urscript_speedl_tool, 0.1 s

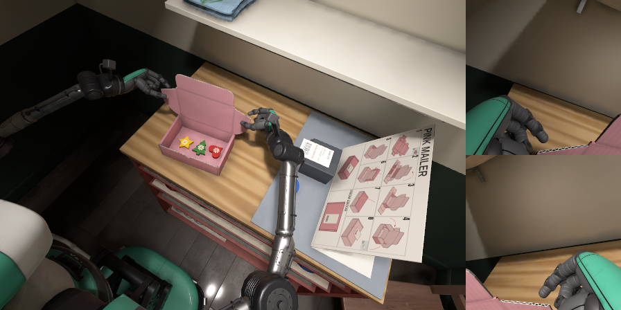R 83 603 487, -72 52 47, 55 0 84, 18, tips 15 23 124, 15 70 125, 6 43 74, -10 40 66, -21 39 60. L -200 607 599, 84 54 -9, -11 0 -99, 18, tips 15 -23 125, 16 -70 125, 6 -44 75, -10 -40 66, -21 -39 59. Base. Camera 1640, 5 87 50, 100 -6 0

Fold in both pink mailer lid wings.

speedl(in_tool([0.000, 0.000, 0.000, 0.00, 0.00, 0.00]), a=5) # right
rq_move(211) # right
set_thumb([0.003, 0.016, -0.001]) # right
set_index([0.003, -0.023, 0.000]) # right
set_middle([0.000, 0.000, 0.000]) # right
set_ring([0.000, 0.000, 0.000]) # right
set_little([0.000, 0.000, 0.000]) # right
speedl(in_tool([0.000, 0.000, 0.000, 0.00, 0.00, 0.00]), a=5) # left
rq_move(214) # left
set_thumb([-0.001, -0.039, 0.008]) # left
set_index([-0.009, 0.023, 0.000]) # left
set_middle([0.000, 0.000, 0.000]) # left
set_ring([0.000, 0.000, 0.000]) # left
set_little([0.000, 0.000, 0.000]) # left
set_base([0.000, 0.000, 0.00])
